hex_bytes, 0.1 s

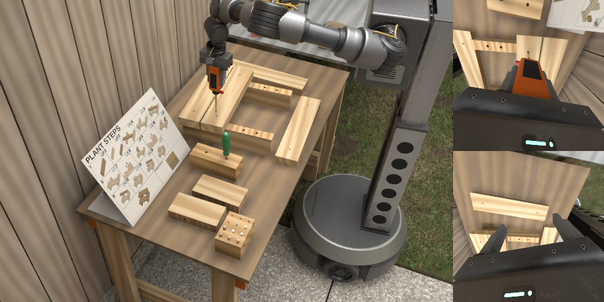R 283 1024 1876, 0 100 0, 100 0 -5, 95. L -38 1040 1436, -2 100 0, -88 -1 47, 42. Base. Camera 1338, 0 70 72, 100 0 0

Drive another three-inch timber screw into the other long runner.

80080080080080080023C7FE80080B800800800C3E800800800
